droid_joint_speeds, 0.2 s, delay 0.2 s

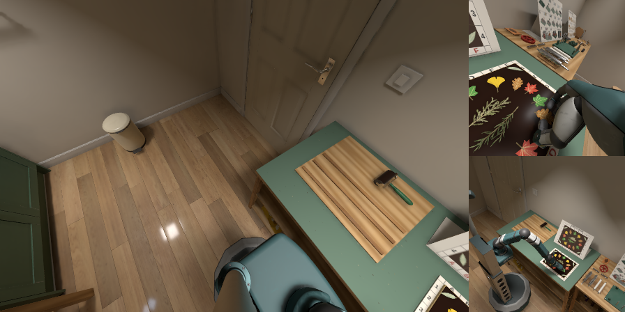R joints 57 47 103 -6 28, 408 -487 42, 25 13 -96, 19 -98 -9, 15, tips 17 24 106, 18 65 108, 6 43 71. Torso joints 653. Base. Head 58 60. Camera -25 229 788, 27 42 -87, 85 -53 0

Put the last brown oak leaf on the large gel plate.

[0.00, 0.04, -0.03, 0.00, -0.05, 0.86, 0.000, 0.000, 0.000, 0.000, 0.000, 0.000, 0.000, 0.000, 0.000, 0.000, 0.000, 0.000, 0.00, 0.00, 0.00]
